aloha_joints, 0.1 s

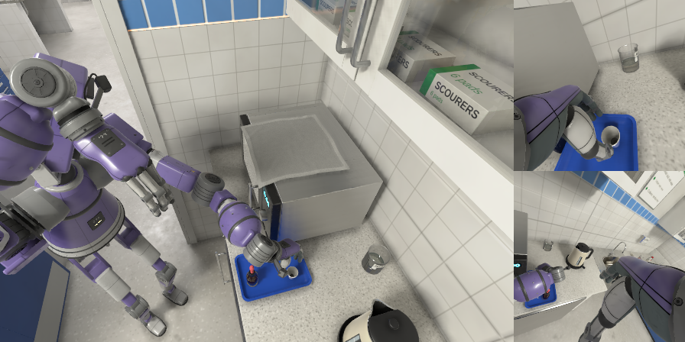R joints 160 12 -80 71 -81 106 -118, 420 18 1457, 0 0 -100, 100 0 0, 96, tips 15 -12 123, 21 106 124, 4 106 125, -13 107 122. L joints 86 17 -55 54 16 -95 104, 676 240 970, 20 -5 -98, -23 -97 0, 54, tips 15 -12 125, 21 -81 126, 4 -81 125, -12 -81 122. Torso joints 480. Camera 774 -155 1857, -35 59 -73, 86 51 0
[1.493, 0.300, -0.955, 0.942, 0.284, -1.650, 1.815, 0.56, 0.015, -0.012, 0.125, 0.021, -0.081, 0.126, 0.004, -0.081, 0.125, -0.012, -0.081, 0.122, 2.791, 0.203, -1.399, 1.246, -1.419, 1.847, -2.057, 1.00, 0.015, -0.012, 0.123, 0.021, 0.106, 0.124, 0.004, 0.106, 0.125, -0.013, 0.107, 0.122, 0.480]

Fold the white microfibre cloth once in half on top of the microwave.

[1.502, 0.313, -0.946, 0.977, 0.290, -1.685, 1.806, 0.56, 0.015, -0.012, 0.124, 0.021, -0.080, 0.125, 0.004, -0.081, 0.125, -0.012, -0.082, 0.122, 2.790, 0.203, -1.399, 1.246, -1.420, 1.847, -2.058, 1.00, 0.015, -0.012, 0.123, 0.021, 0.106, 0.124, 0.004, 0.106, 0.125, -0.013, 0.107, 0.122, 0.480]
